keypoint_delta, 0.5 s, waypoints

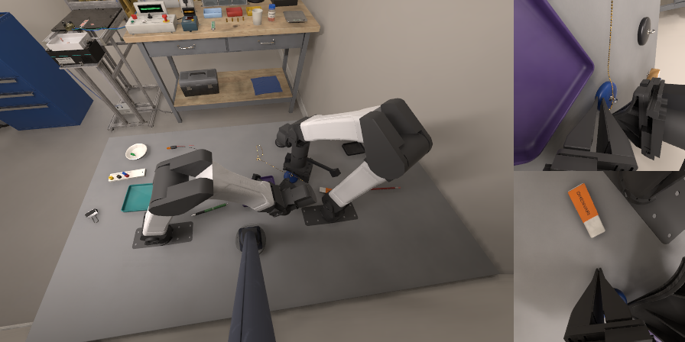R 202 614 319, 10 98 -15, -46 -8 -88, 2. L 116 611 316, 39 67 63, 52 -73 45, 7. Camera 629, 0 86 51, 100 0 0

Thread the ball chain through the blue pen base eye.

R500501500510501519491498483 L500500500500500500500500500
